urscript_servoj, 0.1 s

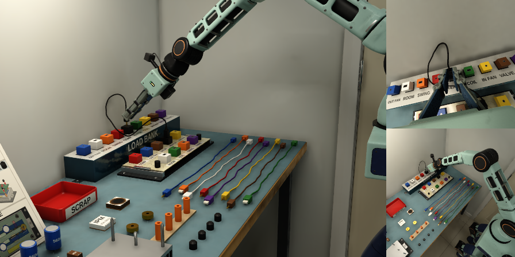R joints 11 51 6 80 23 4 -32, 812 -75 128, 71 0 -70, 0 -100 1, 13. Torso joints 377. Base. Camera 20 1166 479, 41 -87 -27, -91 -42 -1
servoj([0.1954, 0.8981, 0.1090, 1.3959, 0.3965, 0.0724, -0.5534])
rq_move(231)
set_torso([0.377])
set_base([0.000, 0.000, 0.0000])

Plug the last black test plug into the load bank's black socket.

servoj([0.1815, 0.9071, 0.0913, 1.3898, 0.3969, 0.0789, -0.5477])
rq_move(242)
set_base([0.000, 0.000, 0.0001])
